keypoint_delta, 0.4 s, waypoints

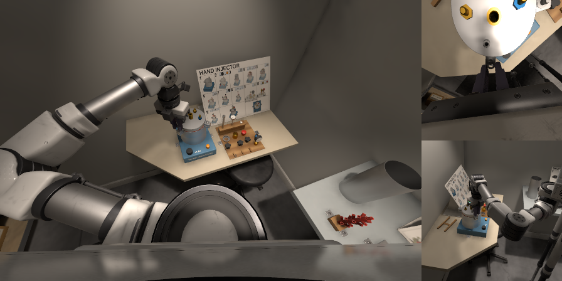R -134 434 374, 0 100 0, 95 0 -32, 15. Base. Head -1 55. Camera 623, 0 82 57, 100 0 0

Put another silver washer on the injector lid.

R499503501513500495485500505 B500500500 E500500
